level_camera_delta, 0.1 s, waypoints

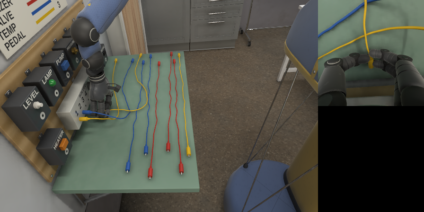R -291 607 647, -10 99 2, -21 0 -98, 2, tips 0 -15 158, 15 4 159, -15 15 160. Base. Camera 1410, -6 67 74, 100 9 0

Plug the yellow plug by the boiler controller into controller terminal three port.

R500476500500501500498t500508496i500495497m500491496 B500500500
